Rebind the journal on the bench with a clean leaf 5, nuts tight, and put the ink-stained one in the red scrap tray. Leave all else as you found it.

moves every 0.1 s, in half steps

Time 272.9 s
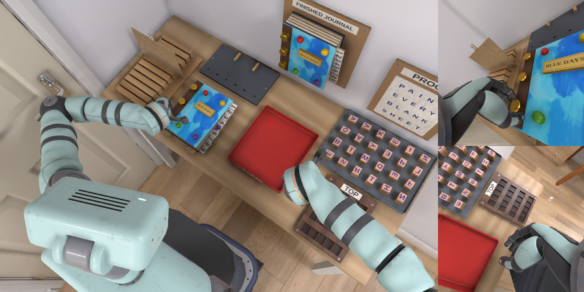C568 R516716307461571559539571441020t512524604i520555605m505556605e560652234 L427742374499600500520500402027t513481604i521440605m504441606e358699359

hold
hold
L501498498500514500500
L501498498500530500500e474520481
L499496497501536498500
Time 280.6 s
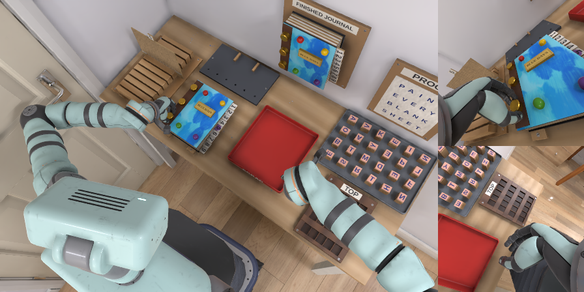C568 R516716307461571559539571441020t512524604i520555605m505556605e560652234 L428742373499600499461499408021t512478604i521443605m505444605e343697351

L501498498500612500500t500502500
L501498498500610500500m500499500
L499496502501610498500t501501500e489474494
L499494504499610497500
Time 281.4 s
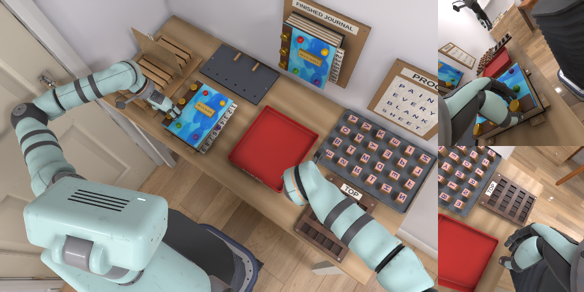C568 R516716307461571559539570441020t512524604i520555605m505556605e560652234 L427742374501600501412500548026t512480604i520441605m505441605e345694352

L501496496500610500500i500505500
L501494498500576500500i500505500
L501496498499490502500t500497500i500502500m500501500
L499496497501420503500t502481494i499509497m500508497
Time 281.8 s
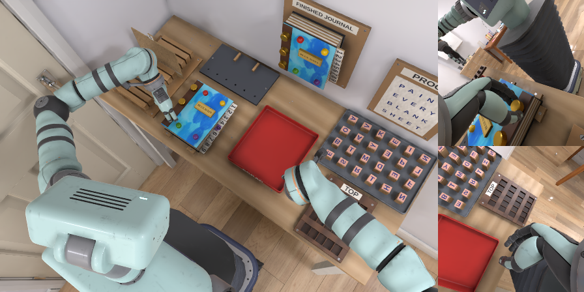C568 R516716307461571559539570441020t512524604i520555605m505556605e560652234 L428742374501600499446501584019t513477604i520445606m505445605e353697357

L497496497501396503500t504467484i497517493m499515493
L497496497500392500500t506466483i497518493m499515493
L499496497500390500500t506469485
L501496498500390500500t506472487i498517494m501514494
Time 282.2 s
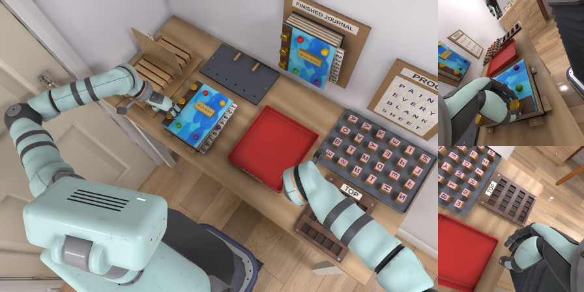C568 R516716307461571559539570441020t512524604i520555605m505556605e560652234 L427742374499600500401499511014t511473603i520446605m504446604e339689349

L501498496500394500500t505475489i497515495m501512495e478468485
L501498496500396500500t504480492i497512496m501509496
L501498496501394498500t504483494i497509497m500507497
L501496498503390499500t504487496i498508498m500506498
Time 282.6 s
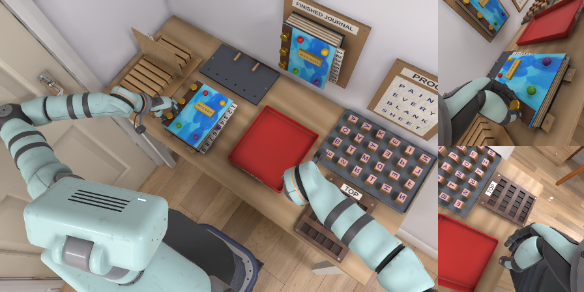C568 R516716307461571559539570441020t512524604i520555605m505556605e560652234 L428742373499600499423499436015t511475604i520446605m505446604e337687347

L501496498502388501500t504488497i499507498m500505499
L501498498502388501500t503489497
L501498498502390501500t502488496m500505498
L503496499502404501500t501492498i499505499m500503499
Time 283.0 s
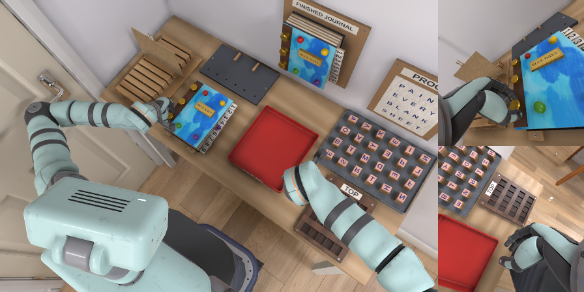C568 R516716307461571559539570441020t512524604i520555605m505556605e560652234 L427742373500600499496499400016t513475604i521446605m505446605e351699356

L502494501503446503500t500498500i499501500m500501500
L500496500503482503500t500501500i500499500m500499500
Lt501501500i500498500m500498500
Lt501501500i500497500m500498500
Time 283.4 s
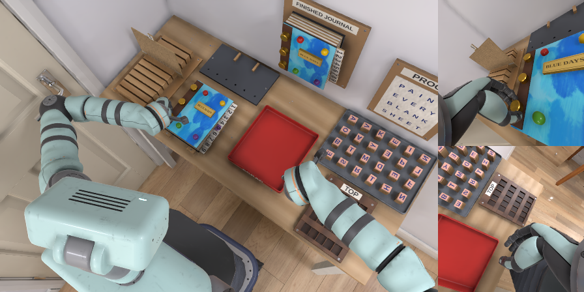C568 R516716307461571559539571441020t512524604i520555605m505556605e560652234 L428742373499600500520500402020t511477604i521444606m505445605e358698359

Lt501502500i500497500m500497500
Lt501503500i500497500
hold
hold
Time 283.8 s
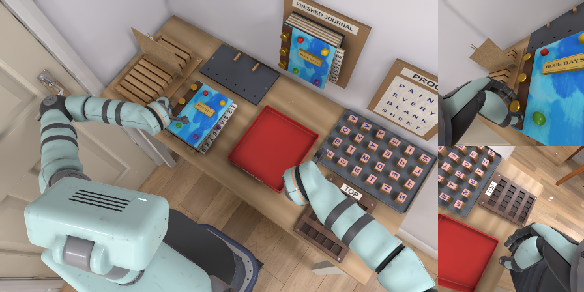C568 R516716307461571559539571441020t512524604i520555605m505556605e560652234 L428742374499600500520500402025t512480604i521441606m505442605e358698359

L499498497498532499500m500499500
L499498497498576499500i499500500
L497496497501602498500
L498496499503610499500
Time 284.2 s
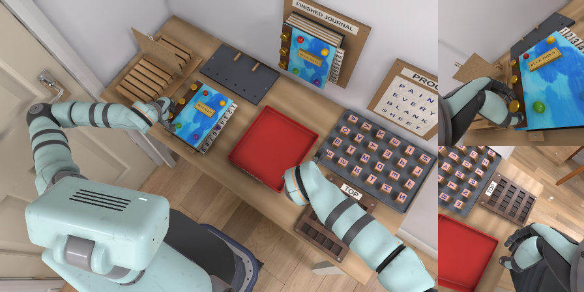C568 R516716307461571559539571441020t512524604i520555605m505556605e560652234 L428742373499600499473499404027t513481604i520441606m505441605e346698352

L501496498501612498500
L501496498499612497500
L500496500501610498500
L499496502501604498500
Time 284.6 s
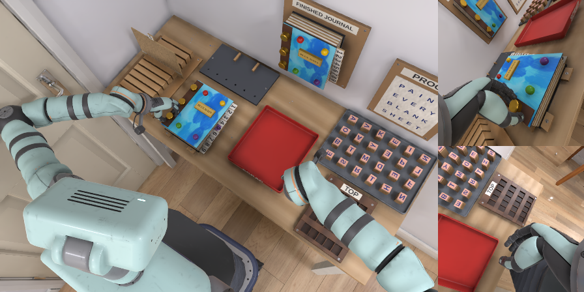C568 R516716307461571559539571441020t512524604i520555605m505556605e560652234 L428742373498600500410499456027t513481604i520441606m505441605e336687347

L499494502499604497500e513514511
L500494500499606497500
L501496498499610497500
L501496496498610499500i500501500
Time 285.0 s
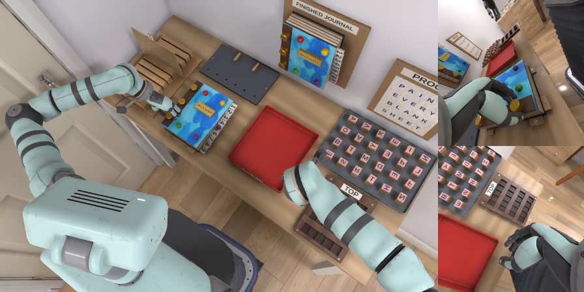C568 R516716307461571559539570441020t512524604i520555605m505556605e560652234 L427742374500600500406500534027t513481604i520441606m505441605e342692351

L501496496500610500500t500495500i500506500m500504500
L501496498500610500500
L501496498500552500500m500504500
L501496498501462503500t500497499i500503499m500501500
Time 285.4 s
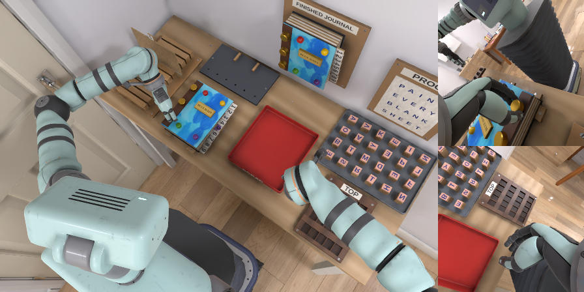C568 R516716307461571559539570441020t512524604i520555605m505556605e559652234 L428742374501600499447501585019t513477605i520445606m505445605e355697358

L497498497501408503500t501484495i499509497m500506498
L495498496500394500500t503472489i498515495m499511495
L497496497500392500500t505471487i497515494m499512494
L499496497502390501500t507473488i497516494m499513494
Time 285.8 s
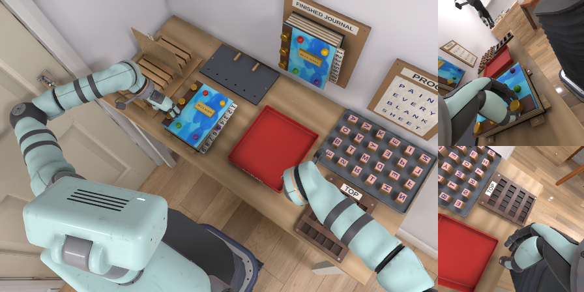C568 R516716307461571559539570441020t512524604i520555605m505556605e560652234 L428742374500600500403500525015t509474603i521446605m505446604e341691350

L499498497502392501500t508476490m500512495
L499496496500396500500t507478492i498515495m500510496e485476489
L502498494500396500500t506481493i498513496m500508497
L502498494501392498500t506484495i498511497m500506498
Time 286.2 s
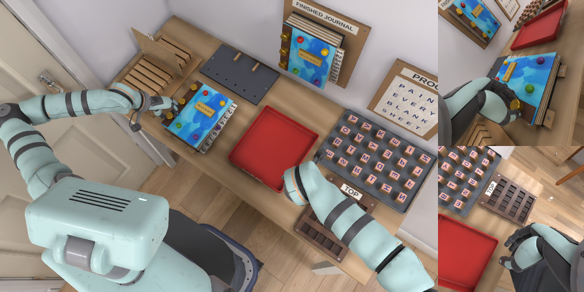C568 R516716307461571559539570441020t512524604i520555605m505556605e560653234 L427742374498600500415499448015t510474604i521446605m505447604e336685347

L501496496501390498500t506487496i498509497m500505498
L503496499501390498500t506490497i498508498m500504499
L503498499502390501500t506491498i498508498m500503499
L501498496501390503500
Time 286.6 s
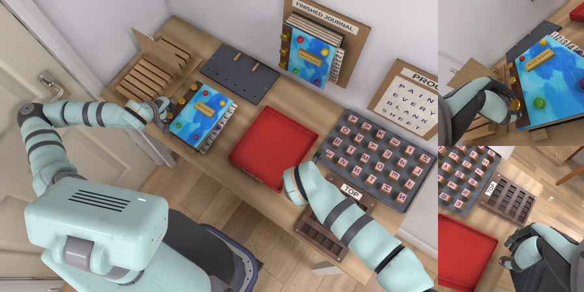C568 R516716307461571559539570441020t512524604i520555605m505556605e560653234 L427742373500600499482499402016t512475604i521445606m505447604e348697354

L503496499503416503500t502495499i499504499m500501500
L504494499504460501500t499500500i500501500m500500499
L503496499502512501500t499500500i500499500m500499500
L501498498500566500500t500501500i500498500m500498500
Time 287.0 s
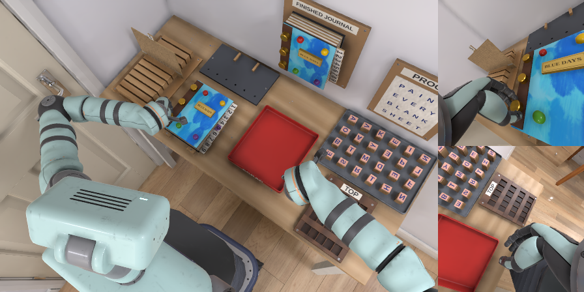C568 R516716307461571559539571441020t512524604i520555605m505556605e560653234 L428742373500600500513500401018t511477604i521445606m505446604e356699358

L498498499500598500500t501502500i500498500m500498500
L500496500503608499500t500503500i500497500m500498500
L501496498503612499500m500497500
L501496498500612500500t500502500i500497500m500498500
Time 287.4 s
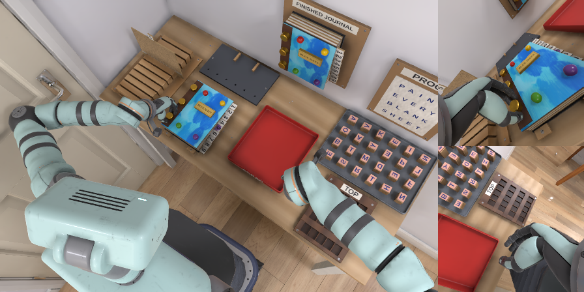C568 R516716307461571559539571441020t512524604i520555605m505556605e560653234 L428742373499600499439499421024t511479604i521442606m505443605e339692349

L500496500501608498500i500499500
L499496502501606498500
L499496504501604498500t501501500
L499496502499606497500m501499501e529538520
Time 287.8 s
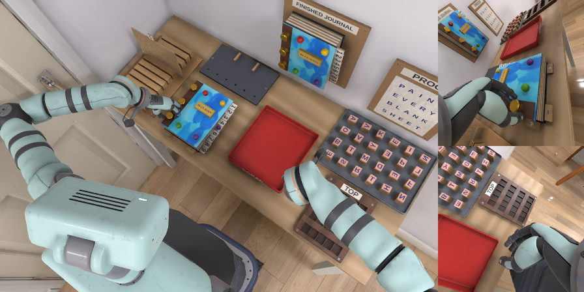C568 R516716307461571559539571441020t512524604i520555605m505556605e560653234 L428742374498600501402499480026t511480604i521441606m505442605e337686348

L501494498499610497500i499500500
L501496496499610497500
L501498496500610500500t501495500i499507500m500505500
L501496498501610503500
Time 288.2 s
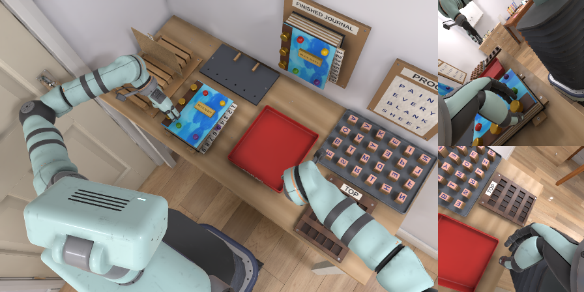C568 R516716307461571559539570441020t512524604i520555605m505556605e560652234 L428742374501600500425501566025t512480604i520442606m505442606e349696355

L501496498501590503500t500495500m500505500
L499496497502546501500t500496499i500504499m500502499
Lt501485496i499509497m500506497
Lt502476491i498514495m499510495
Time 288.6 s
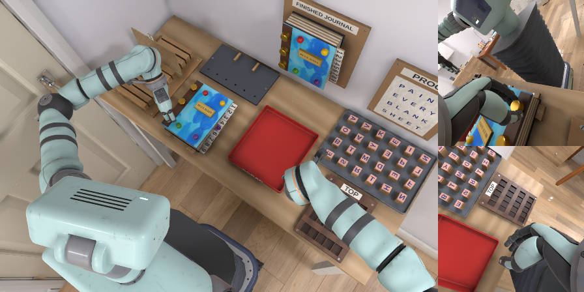C568 R516716307461571559539571441020t512524604i520555605m505556605e560652234 L428741374501600500458501591017t513476604i520446606m505446605e358697359

L498498499499500502500t502479492i498512496m499509496
Lt502480493i498512496m500509497
Lt502482494
L499496497502480501500t501484495i498511497m500508497
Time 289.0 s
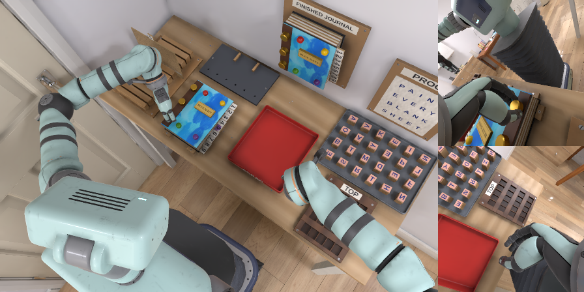C568 R516716307461571559539571441020t512524604i520555605m505556605e560652234 L428742374501600499458501591016t513475604i520446606m505447605e358697360

L499496497502436501500t501486496i499509497m500506498
L499498497500402500500t501489497i499508498m500505498
L499498497500392500500t501491498i499507498m500504499
L498496499500392500500t502492498i499505498m500503499
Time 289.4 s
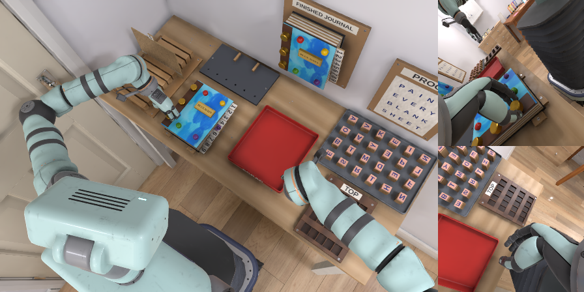C568 R516716307461571559539571441020t512524604i520555605m505556605e560652234 L428742374500600500412500548016t512476604i521447606m505446605e345694353

L498498499502392501500t502493498m500503499
L498498499502392501500t502494499i499505499m500503499
L499498497501394498500t502493498m500504499e476474482
L499498496501396498500t502488497i498508498m500506498
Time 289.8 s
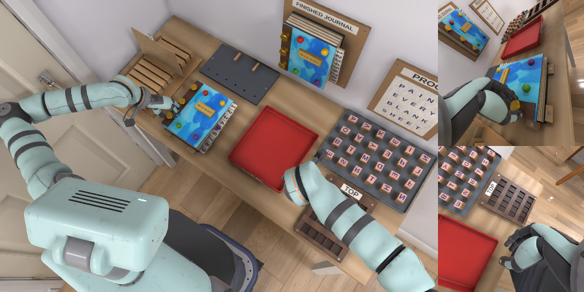C568 R516716307461571559539571441020t512524604i520555605m505556605e560652234 L428742374499600500405499469017t512476604i521446606m506446605e336684347

L499498497501394498500
L499498497503390499500t502490497m499505498
L501498498502390501500t503491498i499507498
L501498498502390501500t502492498i499507498
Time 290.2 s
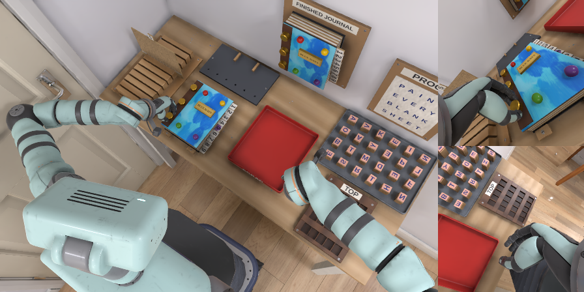C568 R516716307461571559539570441020t512524604i520555605m505556605e560652234 L428742373500600499457499410016t512476604i520447606m505446605e343694351

L499498497502388501500t502491498m500504499
L501496498503408503500t501494499i499504499m500502499
L501496498503452503500t500499500i500501500m500501500
L499496497502502501500t500501500i500499500m500499500
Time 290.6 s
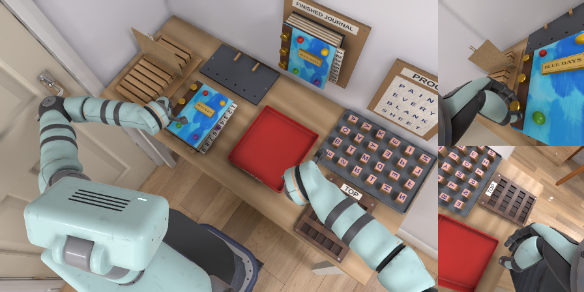C568 R516716307461571559539570441020t512524604i520555605m505556605e559652234 L428741374500600500519500402018t512477605i521447606m505446605e358698359

L497498497500556500500t501501500i500498500m500498500
L499498497500594500500t501502500i500498500m500498500
L498496499500608500500t500503500i500498500m500497500
L500496500500612500500t500503500i499497500m500497500
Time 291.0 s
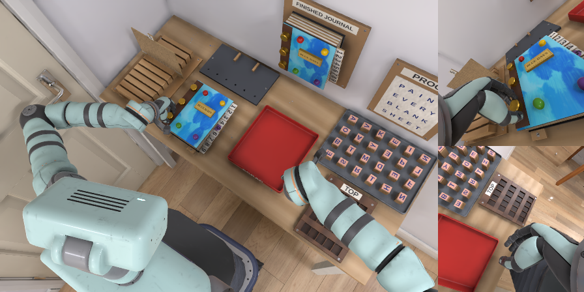C568 R516716307461571559539571441020t512524604i520555605m505556605e560652234 L428742373499600499461499408022t512479605i521443606m505443605e344696351

L501498498501612498500
L501498498501610498500i500497500
L499496502501606498500
L499494504501604498500i500499499
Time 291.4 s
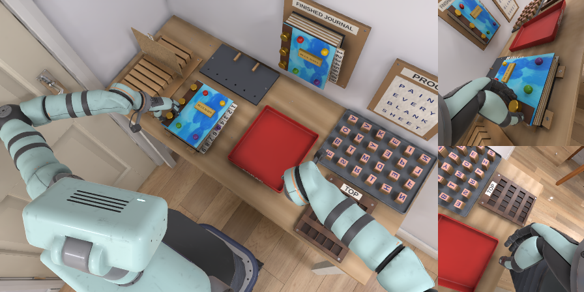C568 R516716307461571559539571441020t512524604i520555605m505556605e560652234 L428742373498600500406499467027t512481605i520440606m505441605e336685347

L499494502499606497500i500500499
L501494498499608497500
L501496496499610497500
L501496498498610499500t500495500i500503500m501504500
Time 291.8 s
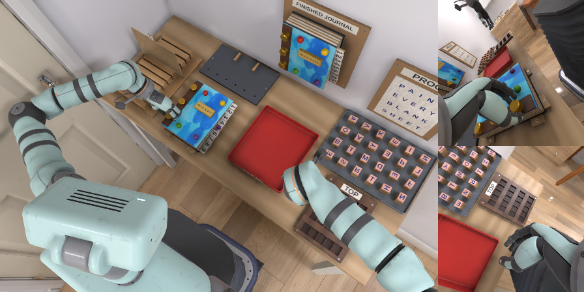C568 R516716307461571559539570441020t512524604i520555605m505556605e560652234 L427742374501600500411500546027t512481605i520440605m505441605e344692352

L501496498500610500500t500494500i500504500m501505500
L501496498502584501500i500504500m500505500
L501496498501500503500t500497500i500504500m500501500
L499498496501424503500t501492497i499503499m500504498
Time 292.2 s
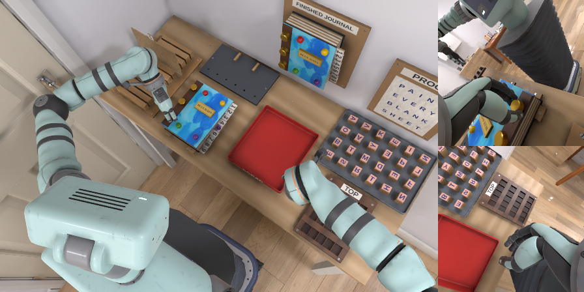C568 R516716307461571559539570441020t512524604i520555605m505556605e559652234 L428741374501600500441501581019t513477605i521444605m505445606e354696358

L495498494499396502500t502481494i498507498m500508497
L497498497500392500500t504476491i498509497m499510496
L499498497502390501500t505476491i499510497m499511495
L499496497502390501500t505476490i499511496m499512494e458456472
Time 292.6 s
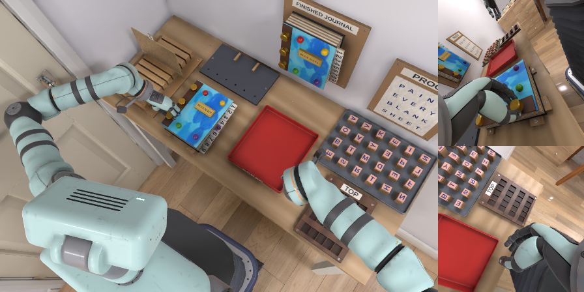C568 R516716307461571559539570441020t512524604i520555605m505556605e559652234 L427742374499600500401499513015t511474604i520445605m505446605e339688349

L499496496500394500500t505478491m500511495
L502498494501396498500t505480492i498510497m500509496
L502498494501394498500t505481493i498509497
L502496494501392498500t506482494i498508498m500508497
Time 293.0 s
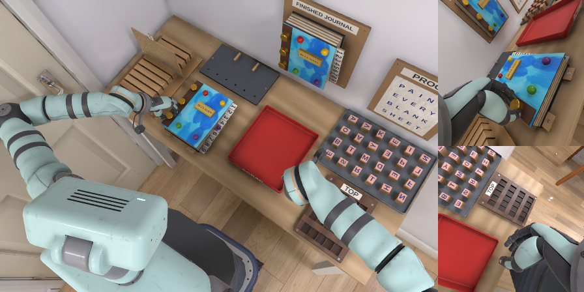C568 R516716307461571559539570441020t512524604i520555605m505556605e560652234 L427742374499600500422499438015t511473604i521445605m505447604e337686347

L503496497503390499500t505483494
L503496499502388501500m500508497
L503496499500390500500t504484494m500507497
L504496499502402501500t503489496i499506498m500505498
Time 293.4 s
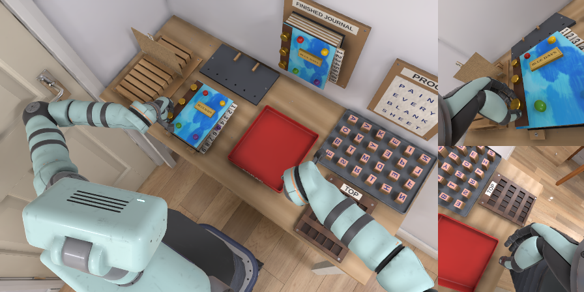C568 R516716307461571559539570441020t512524604i520555605m505556605e559652234 L427742373500600499494499400015t512474604i520444605m505447604e351698355

L504494501504442501500t500497499i500502499m500501499
L504494501504480501500t499500500i500499500m500499500
Lt501500500i500498500m500498500
Lt501501500i500497500m500498500
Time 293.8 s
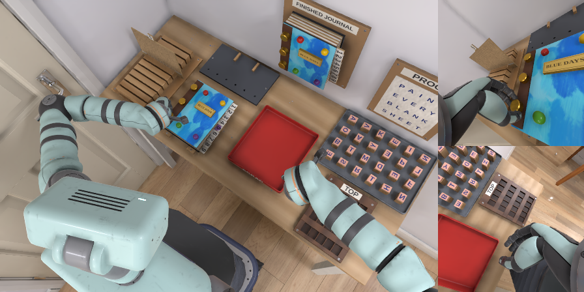C568 R516716307461571559539570441020t512524604i520555605m505556605e560652234 L428741373500600500520500402019t511476604i520444605m505446605e358698359

Lt501501500i500497500m500497500
Lt501502500m500497500
Li500500501
Li500501500
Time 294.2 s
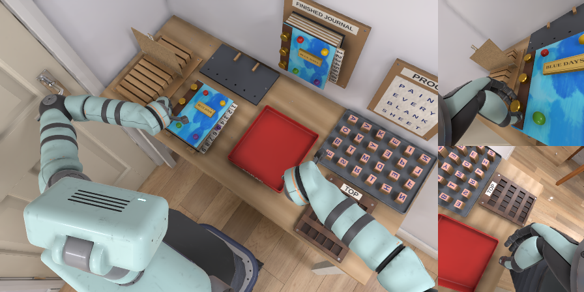C568 R516716307461571559539571441020t512524604i520555605m505556605e560652234 L428741374499600500520501402024t511478604i521441605m505443605e358698359

L499498497498528499500
L499500497498572499500
L497498497500600500500t500501500
L496496499503610499500t501502500i500499500m500499500
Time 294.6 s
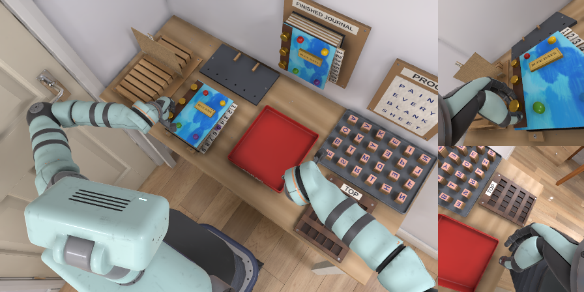C568 R516716307461571559539571441020t512524604i520555605m505556605e560652234 L428742373499600499475499403023t512479604i520442605m505442605e347698353

L499496497501612498500
L501496498501610498500
L500496500499608497500
L499496502499606497500
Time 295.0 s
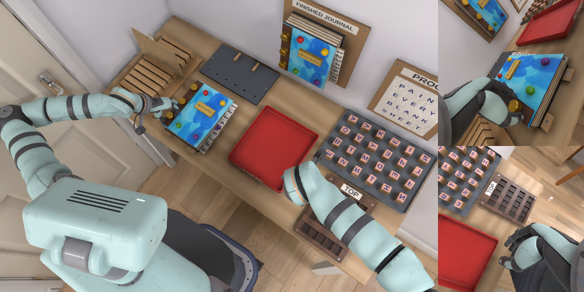C568 R516716307461571559539571441020t512524604i520555605m505556605e560652234 L428742373499600500411499454026t513480604i520441605m505441605e336686347

L499496502501604498500e513512511
L500496500499606497500
L501494498499608497500
L501494498499610497500
